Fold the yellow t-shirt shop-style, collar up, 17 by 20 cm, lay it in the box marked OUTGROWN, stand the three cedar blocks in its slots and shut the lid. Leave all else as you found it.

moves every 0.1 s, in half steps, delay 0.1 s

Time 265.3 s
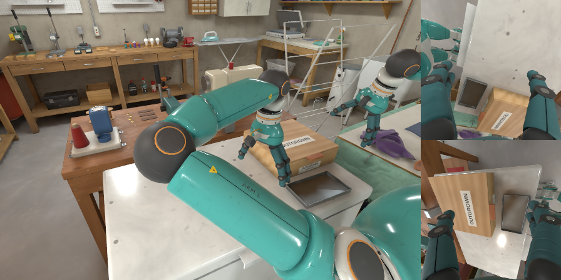C532 R616591414487595529539531413126t500425646i512574647m488574647e695555405 L534598370500600500433500575126t500575645i512425646m488426646e481550319

hold
hold
hold
hold
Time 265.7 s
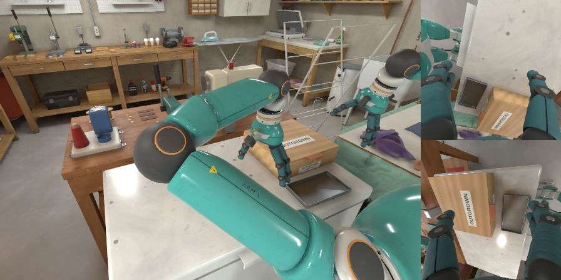C532 R616591414487595529539531413126t500425646i512574647m488574647e695555405 L534598370500600500433500575126t500575645i512425646m488426646e481550319

done
